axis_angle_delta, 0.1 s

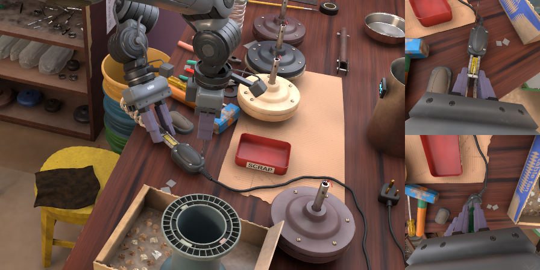R 533 47 109, 0 0 -100, 14 -99 0, 13. L 431 103 22, 52 -37 -77, -58 -81 0, 25. Camera 642 -720 782, -11 74 -66, 97 23 9

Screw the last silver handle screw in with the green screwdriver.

right rotation: 0.00 0.00 1.00 25.0; gripper: 0.0
left position: 0.0 0.0 0.0; rotation: 0.35 0.75 -0.57 0.1; gripper: 0.0
